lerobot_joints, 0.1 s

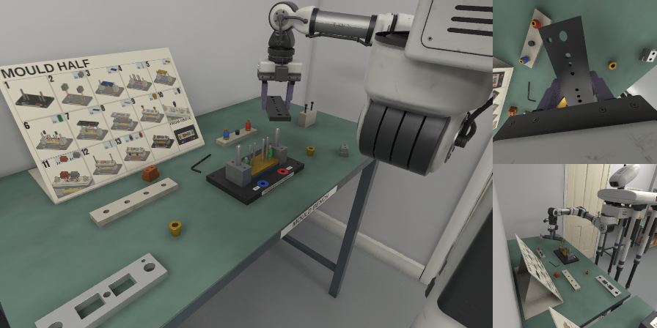R joints 85 100 -83 110 -79 93 66, 647 -228 142, 1 0 -100, -66 -75 -1, 56. Torso joints 673. Base. Camera 138 403 418, 60 -62 -51, -70 -71 4
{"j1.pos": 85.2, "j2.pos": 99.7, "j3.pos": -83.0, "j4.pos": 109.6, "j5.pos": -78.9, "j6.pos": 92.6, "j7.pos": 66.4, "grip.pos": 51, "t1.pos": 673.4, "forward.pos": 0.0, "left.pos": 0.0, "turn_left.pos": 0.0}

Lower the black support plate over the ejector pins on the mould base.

{"j1.pos": 83.8, "j2.pos": 101.4, "j3.pos": -82.5, "j4.pos": 112.1, "j5.pos": -76.6, "j6.pos": 92.2, "j7.pos": 79.9, "grip.pos": 42, "t1.pos": 673.6, "forward.pos": 0.1, "left.pos": 0.0, "turn_left.pos": 0.0}
